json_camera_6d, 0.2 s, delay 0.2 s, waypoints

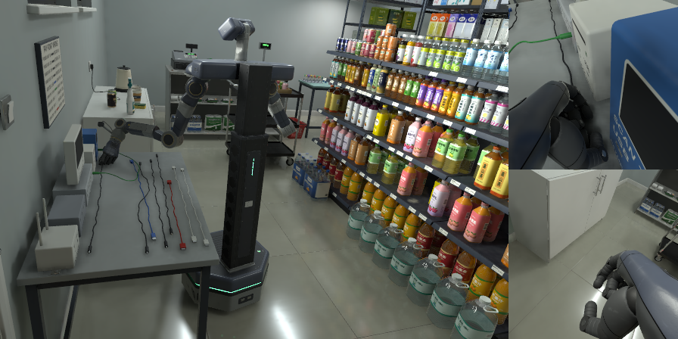R -97 -345 2440, -39 91 17, -53 -37 77, 10, tips 17 29 106, 17 65 108, 6 43 74, -10 40 66, -21 39 60. L -802 -28 1893, -56 81 16, -31 -38 87, 11, tips 18 -29 106, 18 -66 107, 6 -44 74, -10 -40 66, -22 -39 59. Base. Camera 752, 10 -92 -37
{"right": {"position": [-0.097, -0.345, 2.440], "rotation": [-0.756, -0.206, -0.621, -0.528, -0.368, 0.765], "gripper": 0.010, "thumb": [0.017, 0.029, 0.106], "index": [0.017, 0.065, 0.108], "middle": [0.006, 0.043, 0.074], "ring": [-0.010, 0.040, 0.066], "little": [-0.021, 0.039, 0.060]}, "left": {"position": [-0.802, -0.028, 1.893], "rotation": [-0.767, -0.445, -0.463, -0.307, -0.380, 0.873], "gripper": 0.011, "thumb": [0.018, -0.029, 0.106], "index": [0.018, -0.066, 0.107], "middle": [0.006, -0.044, 0.074], "ring": [-0.010, -0.040, 0.066], "little": [-0.022, -0.039, 0.059]}, "base": [0.000, 0.000, 0.000]}

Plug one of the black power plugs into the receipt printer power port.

{"right": {"position": [-0.098, -0.345, 2.440], "rotation": [-0.755, -0.208, -0.621, -0.528, -0.368, 0.765], "gripper": 0.010, "thumb": [0.018, 0.029, 0.107], "index": [0.018, 0.065, 0.108], "middle": [0.006, 0.044, 0.074], "ring": [-0.010, 0.041, 0.065], "little": [-0.021, 0.039, 0.060]}, "left": {"position": [-0.787, -0.026, 1.897], "rotation": [-0.769, -0.443, -0.460, -0.298, -0.388, 0.872], "gripper": 0.011, "thumb": [0.018, -0.029, 0.106], "index": [0.017, -0.066, 0.108], "middle": [0.006, -0.044, 0.074], "ring": [-0.010, -0.040, 0.065], "little": [-0.021, -0.039, 0.059]}, "base": [0.000, 0.000, 0.000]}
